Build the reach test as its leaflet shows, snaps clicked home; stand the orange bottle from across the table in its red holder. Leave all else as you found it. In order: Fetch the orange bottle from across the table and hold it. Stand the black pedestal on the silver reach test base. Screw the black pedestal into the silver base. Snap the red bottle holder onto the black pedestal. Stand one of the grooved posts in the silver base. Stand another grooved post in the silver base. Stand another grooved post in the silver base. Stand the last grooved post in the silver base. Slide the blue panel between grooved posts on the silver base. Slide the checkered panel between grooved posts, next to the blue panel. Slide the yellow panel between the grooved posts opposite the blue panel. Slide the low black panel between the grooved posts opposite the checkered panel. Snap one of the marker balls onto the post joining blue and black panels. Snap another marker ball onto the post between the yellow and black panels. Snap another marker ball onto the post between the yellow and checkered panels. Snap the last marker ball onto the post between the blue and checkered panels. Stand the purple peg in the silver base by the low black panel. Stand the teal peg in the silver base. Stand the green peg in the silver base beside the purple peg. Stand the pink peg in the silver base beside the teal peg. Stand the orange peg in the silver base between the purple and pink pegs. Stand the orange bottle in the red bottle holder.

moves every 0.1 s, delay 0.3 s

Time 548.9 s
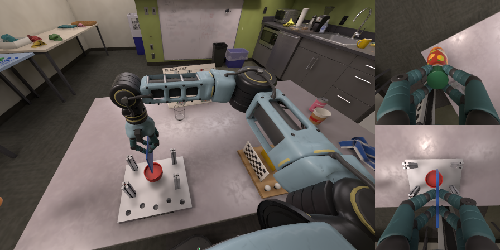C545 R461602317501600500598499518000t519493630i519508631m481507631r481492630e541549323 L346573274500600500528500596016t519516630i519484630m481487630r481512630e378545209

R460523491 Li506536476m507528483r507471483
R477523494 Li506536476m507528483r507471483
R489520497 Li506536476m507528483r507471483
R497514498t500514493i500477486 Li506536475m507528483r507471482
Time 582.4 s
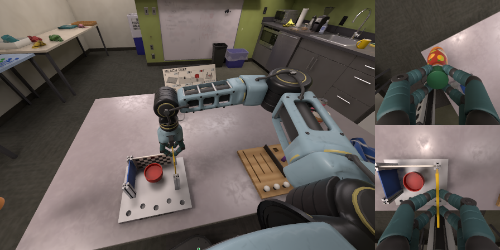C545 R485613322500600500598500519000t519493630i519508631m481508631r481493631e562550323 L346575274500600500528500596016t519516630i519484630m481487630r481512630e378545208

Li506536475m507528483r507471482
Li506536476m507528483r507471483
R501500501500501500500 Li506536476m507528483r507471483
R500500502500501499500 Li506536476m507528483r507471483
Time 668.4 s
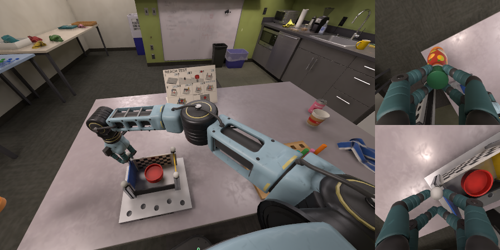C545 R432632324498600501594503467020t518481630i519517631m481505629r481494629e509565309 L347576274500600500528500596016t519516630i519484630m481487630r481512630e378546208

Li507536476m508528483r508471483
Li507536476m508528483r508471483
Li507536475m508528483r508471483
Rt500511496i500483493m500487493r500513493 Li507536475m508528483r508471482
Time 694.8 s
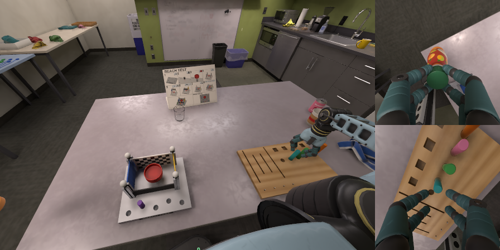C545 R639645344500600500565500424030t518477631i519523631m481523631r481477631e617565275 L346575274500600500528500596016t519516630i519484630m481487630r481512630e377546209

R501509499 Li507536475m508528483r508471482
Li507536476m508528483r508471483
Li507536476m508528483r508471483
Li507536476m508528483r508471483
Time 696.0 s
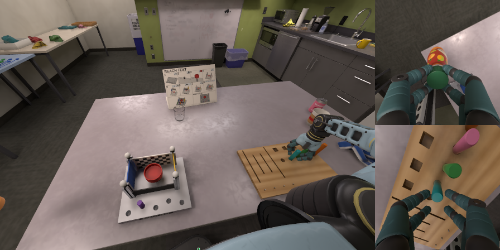C545 R639652343500600500564500423024t518480631i519520631m481520631r481480631e616565278 L346575274500600500528500596016t519516630i519484630m481487630r481512630e377546209

Rt500503499i500494498m500494498r500506498 Li507536476m508528483r508471483
Rt500508496i500488495m500488495r500512495 Li507536476m508528483r508471483
R500499499t500511496i500485494m500486494r500515494 Li507536476m508528483r508471483
R500491499t500509496r500510495 Li507536475m508528483r508471483
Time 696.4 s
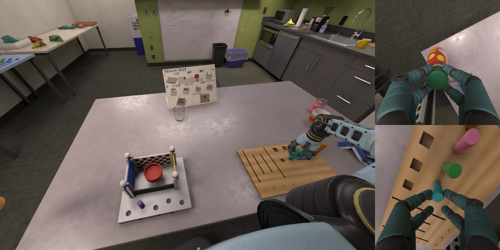C545 R639652343500600500564500423018t519484631i519518631m481515631r481484631e616565278 L346575274500600500528500596016t519516630i519484630m481487630r481512630e377546209

R499481499t500510496i500485494m500493497r500507497 Li507536475m508528483r508471483
R494469500500499500500t500510497 Li507536476m508528483r508471483
R487460502t500509497 Li507536476m508528483r508471483
R471458507500498500500 Li507536476m508528483r508471483
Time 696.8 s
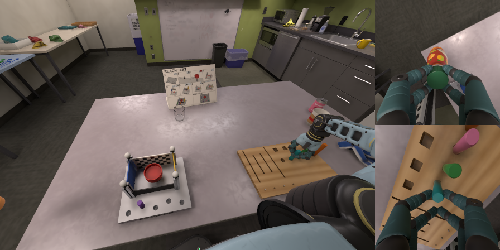C545 R639652343500600500564500423015t519485630i519516630m481506627r481494627e616565278 L346575274500600500528500596016t519516630i519484630m481487630r481512630e377546209

R456461510500497500500 Li507536475m508528483r508471482
R442469513500496500500 Li507536475m508528483r508471482
R434476513500496500500e499499504 Li507536476m508528483r508471483
R429482511500496501500e498500509 Li507536476m508528483r508471483
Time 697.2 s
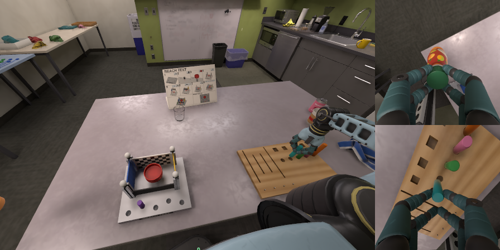C545 R635642344500600500565500424015t519486630i519516630m481506627r481494627e617564273 L346575274500600500528500596016t519516630i519484630m481487630r481512630e377546209

R427486509500496501500e497499512 Li507536476m508528483r508471483
R426490506500496501500e496498515 Li507536476m508528483r508471483
R425492503499495501500e494498520 Li507536475m508528483r508471483
R424494500499495501500 Li507536475m508528483r508471483
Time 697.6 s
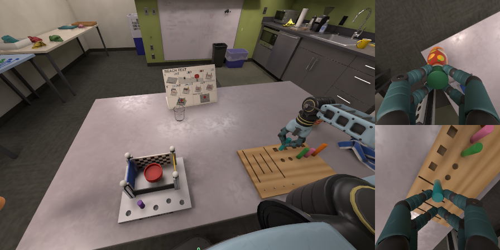C545 R614633349501600500568500427015t519486630i519516630m481506627r481494627e617563274 L346575274500600500528500596016t519516630i519484630m481487630r481512630e377546209

R424494497499495501500 Li507536476m508528483r508471483
R425494493500496501500 Li507536476m508528483r508471483
R425494489500496501500 Li507536476m508528483r508471483
R426495485500496501500 Li507536475m508528483r508471482
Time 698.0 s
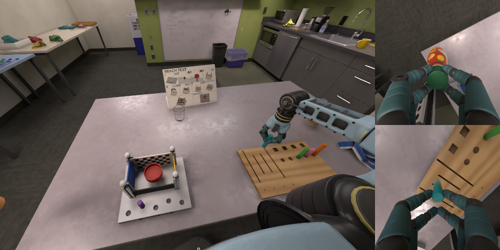C545 R594630350501600500571500430015t519486630i519516630m481506627r481494627e616562278 L346575274500600500528500596016t519516630i519484630m481487630r481512630e377546209

R427495481500495501500 Li507536475m508528483r508471482
R428495477500495501500 Li507536476m508528483r508471483
R429495474500495501500 Li507536476m508528483r508471483
R431495470499496501500 Li507536476m508528483r508471483
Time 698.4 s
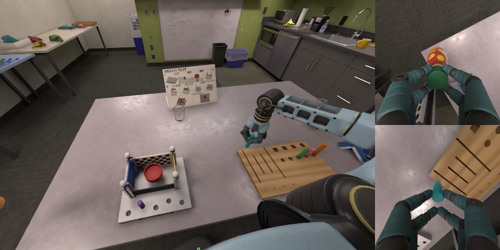C545 R568628347501600500575499434015t519486630i519516630m481506627r481494627e612560287 L346575274500600500528500596016t519516630i519484630m481487630r481512630e377546209

R433495466499496501500 Li507536475m508528483r508471483
R435495462499496501500e475493533 Li507536475m508528483r508471483e500499503
R437494459500495501500e471491534 Li507536476m508528483r508471483
R439494456500495501500 Li507536476m508528483r508471483
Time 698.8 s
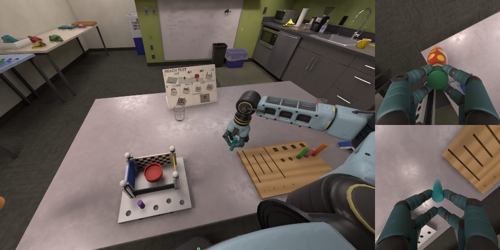C545 R549627341501600501578500437015t519486630i519516630m481506627r481494627e608560294 L346575274500600500528500596016t519516630i519484630m481487630r481512630e377546209

R441494453500495501500 Li507536476m508528483r508471483
R444495450499496501500 Li507536475m508528483r508471482
R446496447499496501500 Li507536475m508528483r508471482
R448498445499496501500e450495533 Li507536476m508528483r508471483
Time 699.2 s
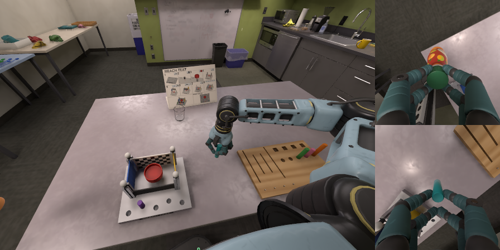C545 R529626330501600501581500441015t519486630i519516630m481506627r481494627e600558304 L346575274500600500528500596016t519516630i519484630m481487630r481512630e377546209

R450502442499495501500e444495532 Li507536476m508528483r508471483
R453507441499495501500e439498529 Li507536476m508528483r508471483
R456513441499495501500e435503525 Li507536475m508528483r508471483
R462523444499496501500i501484494e434510519 Li507536475m508528483r508471482
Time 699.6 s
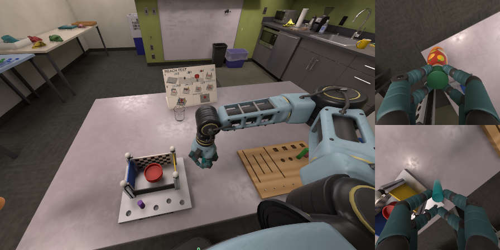C545 R512624314501600501583500444015t519486630i519516630m481506627r481494627e587556315 L346575274500600500528500596016t519516630i519484630m481487630r481512630e377546208

R468533450499497501500i501484494 Li507536476m508528483r508471483
R477540462499498501500i501484494 Li507536476m508528483r508471483
R486542475i501485494 Li507536476m508528483r508471483
R494536486i501485494 Li507536475m508528483r508471483
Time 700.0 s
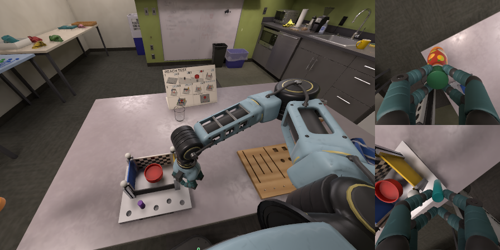C545 R497629295501600501586500449014t519486630i519516630m481506627r481494627e563558324 L346575274500600500528500596016t519516630i519484630m481487630r481512630e378546208

R499528493500499501500i501485494 Li507536475m508528483r508471482
R501518497i501485494 Li507536476m508528483r508471483
R501511498i501485494 Li507536476m508528483r508471483
Ri501484494 Li507536476m508528483r508471483
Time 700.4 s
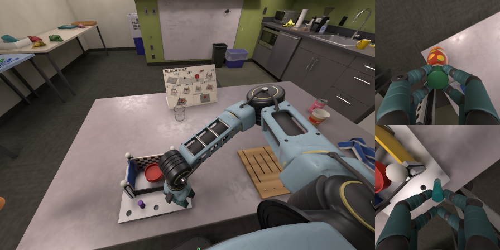C545 R492640288501600500587499450014t519486630i519516630m481506627r481494627e555563325 L346575274500600500528500596016t519516630i519484630m481487630r481512630e378546208

Ri502484494 Li507536476m508528483r508471483
Ri502485494 Li507536475m508528483r508471482
Ri502484494 Li507536475m508528483r508471482
Ri502484494 Li507536476m508528483r508471483
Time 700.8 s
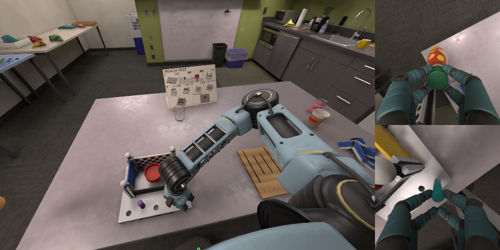C545 R491645287500600500587500451014t519486630i519516630m481506627r481494627e554566324 L346575274500600500528500596016t519516630i519484630m481487630r481512630e378546208

Ri502484494 Li507536476m508528483r508471483
Ri502484494 Li507536476m508528483r508471483
Ri502484494 Li507536475m508528483r508471483
R502500500i502484494 Li507536475m508528483r508471483
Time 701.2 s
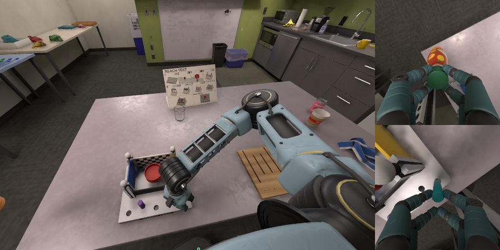C545 R491645287500600500587500451014t519486630i519516630m481506627r481494627e554566324 L346575274500600500528500596016t519516630i519484630m481487630r481512630e378546208

Ri502484494 Li507536476m508528483r508471483
Ri502484494 Li507536476m508528483r508471483
Ri502484494 Li507536476m508528483r508471483
R502499500i502484494 Li507536476m508528483r508471483
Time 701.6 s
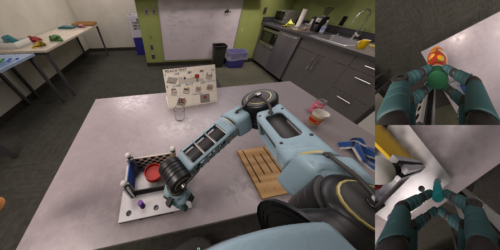C545 R491645287500600500587500451014t519485630i519516630m481506627r481494627e554566324 L346575274500600500528500596016t519516630i519484630m481487630r481512630e378546208

Ri502484494 Li507536475m508528483r508471482
Ri502484493 Li507536475m508528483r508471482
Ri502484493 Li507536476m508528483r508471483
R502500499499500500500i502484493 Li507536476m508528483r508471483
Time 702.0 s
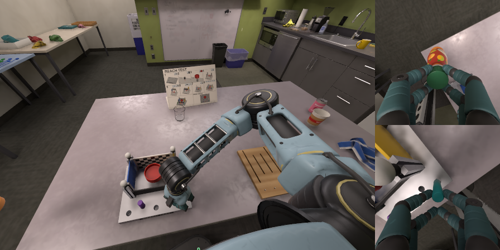C545 R491645287500600500587500451014t519485630i519516631m481506627r481494627e554566324 L346575274500600500528500596016t519516630i519484630m481487630r481512630e378546208

R502500500499500498500i502484494 Li507536476m508528483r508471483
R501501500498500498500i502484494 Li507536475m508528483r508471483
R501502500i502484494 Li507536476m508528483r508471483
R501504500i502484493 Li507536476m508528483r508471483
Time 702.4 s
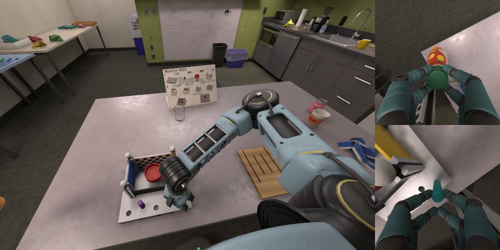C545 R492645287500600500587500451014t519485630i519516630m481506627r481494627e554566324 L346575274500600500528500596016t519516630i519484630m481487630r481512630e378546208

R502505499i502484493 Li507536476m508528483r508471483
R502506499i502484493 Li507536475m508528483r508471482
R502507499i502484493 Li507536475m508528483r508471482
R502507499i502484493 Li507536476m508528483r508471483
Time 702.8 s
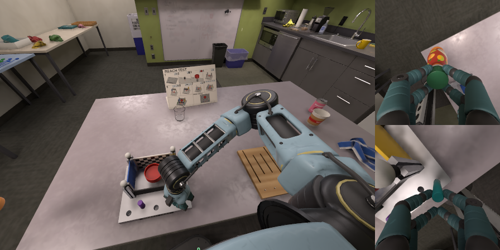C545 R492646287502600498587497451014t519485630i519516631m481506627r481494627e554566324 L346575274500600500528500596016t519516630i519484630m481487630r481512630e378546208

R502507499i502484493 Li507536476m508528483r508471483
R502507499i502484493 Li507536476m508528483r508471483
R501507499i502484493 Li507536475m508528483r508471483
R501507500i502484493 Li507536475m508528483r508471483
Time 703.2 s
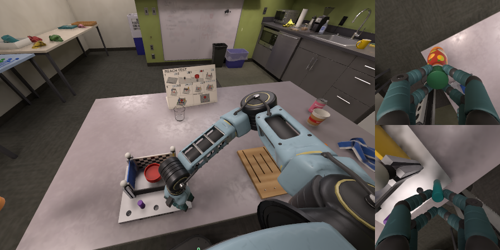C545 R492648287502600498587497451014t519485630i519516630m481506627r481494627e553568324 L346575274500600500528500596016t519516630i519484630m481487630r481512630e378546208

R501507500i502484493 Li507536476m508528483r508471483
R502507500i503484493 Li507536476m508528483r508471483
R502507499i503484493 Li507536476m508528483r508471483
R502506499i503484493 Li507536475m508528483r508471482
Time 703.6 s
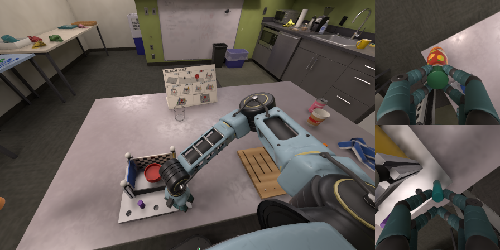C545 R492650287502600498587497451014t519485630i519516630m481506627r481494627e553569324 L346575274500600500528500596016t519516630i519484630m481487630r481512630e378546208

Ri503484493 Li507536475m508528483r508471482
Ri503484493 Li507536476m508528483r508471483
Ri503484493 Li507536476m508528483r508471483
Ri503484493 Li507536476m508528483r508471483
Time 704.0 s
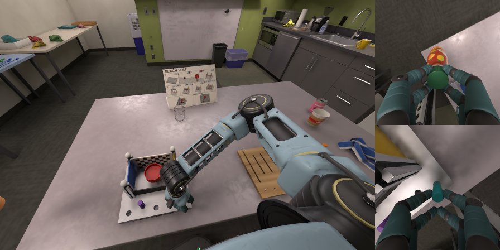C545 R492653287502600498587497451014t519485630i519516630m481506627r481494627e553570324 L346575274500600500528500596016t519516630i519484630m481487630r481512630e378546208

Ri503484493 Li507536476m508528483r508471483
Ri503484493 Li507536475m508528483r508471483
Rt500505499i501492497m500497499r500503499 Li507536475m508528483r508471483
Rt500501500i500500501m500501500r500501500 Li507536476m508528483r508471483
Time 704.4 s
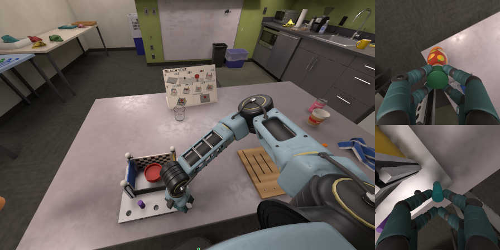C545 R492653287502600498587497451014t519485630i519516630m481506627r481494627e553570324 L346575274500600500528500596016t519516630i519484630m481487630r481512630e378546209

R501499500t500498500i500502500m500502500r500498500 Li507536476m508528483r508471483
Rt500496500i500504500m500504500r500496500 Li507536476m508528483r508471483
R501494500501500501500t500493500i500506499m500509501r500490501 Li507536475m508528483r508471482
R502486499502500502500t500493500i500506500m500511502r500488502 Li507536475m508528483r508471482
